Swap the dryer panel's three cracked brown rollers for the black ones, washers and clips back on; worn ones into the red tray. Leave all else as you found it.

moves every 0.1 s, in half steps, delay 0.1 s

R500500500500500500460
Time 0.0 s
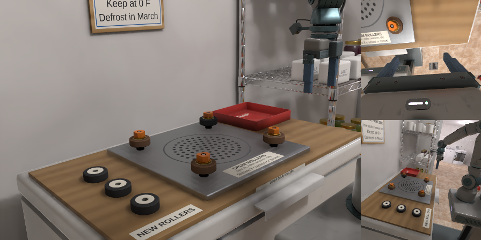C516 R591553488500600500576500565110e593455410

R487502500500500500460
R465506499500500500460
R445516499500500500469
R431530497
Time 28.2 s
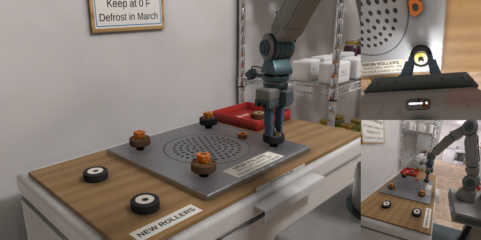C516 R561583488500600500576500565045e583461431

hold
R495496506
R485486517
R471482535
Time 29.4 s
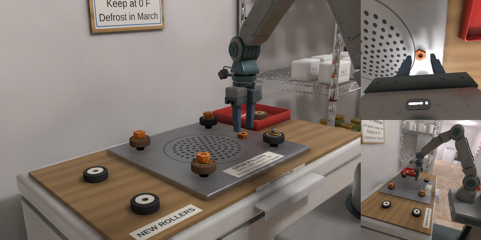C516 R544586508500600500576500565046e574470447

hold
R500512500
R500524500
R502526501
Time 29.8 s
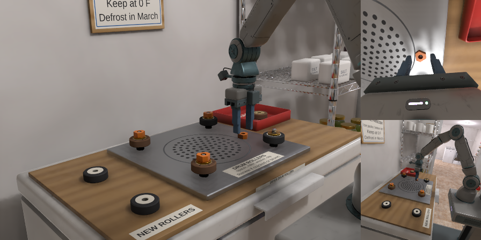C516 R544587508500600500576500565046e573471447

R503518499
R501510498
R500504500
hold
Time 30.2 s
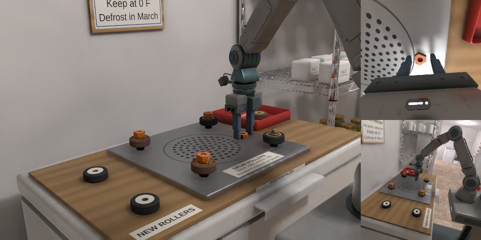C516 R544591508500600500576500565046e573472449

hold
R500500500498498499460
R500500500500498500460
R500500500500500500460
hold
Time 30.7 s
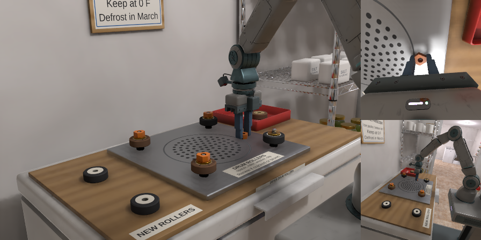C516 R544591508500600500575500566026e572472450

R500498500
R502488496
R505474494
R513460486
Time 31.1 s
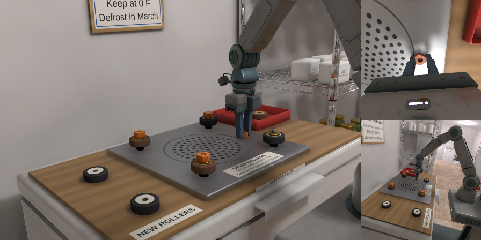C516 R544590508500600500576500565026e573472449

R522448477
R536444460
R548448445
R555468437
